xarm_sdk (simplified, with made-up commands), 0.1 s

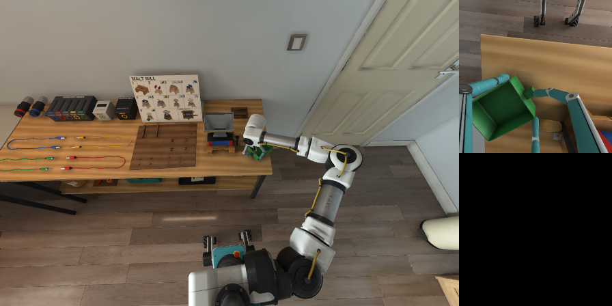R 621 -196 46, 0 0 -100, 50 86 0, 73, tips 0 -66 200, 1 1 198, -54 31 200. Base. Camera 152 -16 979, 47 -6 -88, -13 -99 0
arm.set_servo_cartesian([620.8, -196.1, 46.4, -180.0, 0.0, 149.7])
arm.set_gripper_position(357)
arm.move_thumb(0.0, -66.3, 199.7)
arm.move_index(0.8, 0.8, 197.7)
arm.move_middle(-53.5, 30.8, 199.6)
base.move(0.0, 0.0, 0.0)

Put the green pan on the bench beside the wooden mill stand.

arm.set_servo_cartesian([619.3, -195.8, 51.7, -179.9, -0.1, 149.7])
arm.set_gripper_position(299)
arm.move_thumb(0.0, -47.8, 199.7)
arm.move_index(-16.3, -9.2, 188.9)
arm.move_middle(-30.8, 17.9, 198.6)
base.move(0.0, 0.1, 0.0)
